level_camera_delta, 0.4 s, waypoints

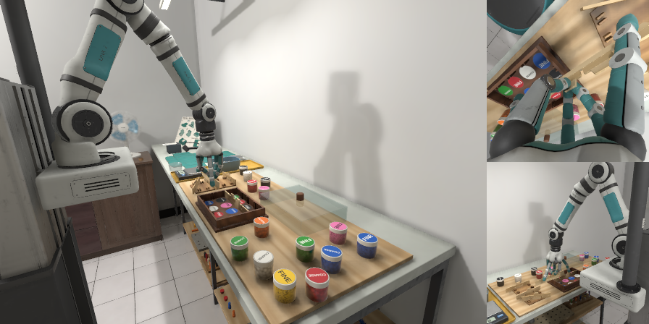R -138 287 905, 4 100 3, 90 -5 43, 1, tips 0 -5 144, 99 -32 140, 6 8 148, -5 8 148, -91 -29 144. Base. Camera 1264, -1 25 97, 100 4 0

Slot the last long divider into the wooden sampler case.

R538502406497501505512t500519486i494502503m486480483r514480483l502501501 B501500500
